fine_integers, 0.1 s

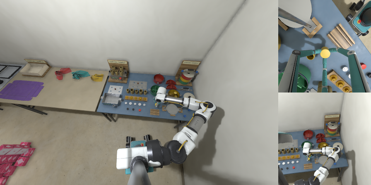R 503 -256 54, 0 0 -100, -12 99 0, 29, tips 0 -19 197, 19 11 199, -18 11 198. Base. Head -4 59. Camera 60 -14 1101, 51 -3 -86, -7 -100 0
50283,-25610,5388,1949,-31350,-12,2882,0,-1876,19735,1945,1138,19859,-1813,1088,19793,0,0,0,-701,10292

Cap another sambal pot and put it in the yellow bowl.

50211,-25629,7843,1948,-31348,25,1402,0,326,19032,-1055,-663,18660,890,-513,18689,19,0,-1,-701,10290
